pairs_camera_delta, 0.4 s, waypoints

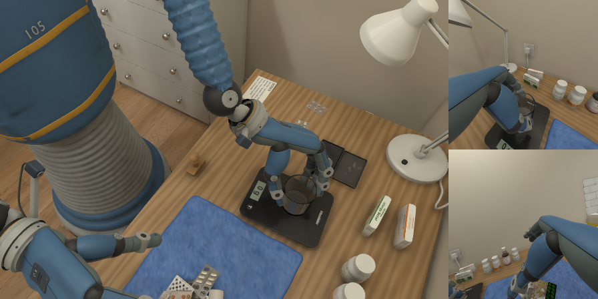R -110 225 550, 82 21 53, 38 49 -79, 154, tips 26 -17 196, 37 167 199, 7 168 200, -22 168 194. L 186 104 776, 17 87 47, -95 27 -16, 68, tips 27 -27 198, 37 -121 200, 7 -121 200, -22 -114 194. Camera 809, -2 -56 -83

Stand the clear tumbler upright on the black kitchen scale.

R: position x=+0 y=+0 z=+0 rotation rx=-0.1 ry=+0.0 rz=+0.0 | L: position x=+0 y=+7 z=+11 grip=-15 thumb thumb_x=+1 thumb_y=-16 thumb_z=-2 index index_x=+0 index_y=+10 index_z=-1 middle middle_x=+0 middle_y=+6 middle_z=-1 ring ring_x=+0 ring_y=-1 ring_z=+0
